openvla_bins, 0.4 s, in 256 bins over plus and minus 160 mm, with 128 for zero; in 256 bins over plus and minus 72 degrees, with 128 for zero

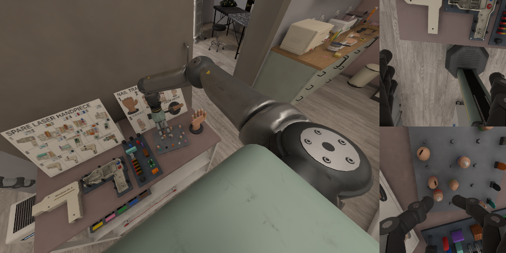R -180 6 816, 4 68 73, 42 65 -63, 25, tips 0 -22 145, 23 103 129, 0 20 146, -23 103 129. L -491 182 305, 0 60 80, 82 -46 34, 126, tips 0 76 145, 23 -74 147, 0 -74 147, -23 -74 147. Base. Head -35 53. Camera 745, 0 -60 -80

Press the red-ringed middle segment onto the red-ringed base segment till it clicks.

111 138 134 128 129 129 50 128 128 128 128 128 128 128 128 128 128 128 128 128 128 128 128 128 128 255 128 128 128 128 128 128 128 128 128 128 128 128 128 128 128 128 128
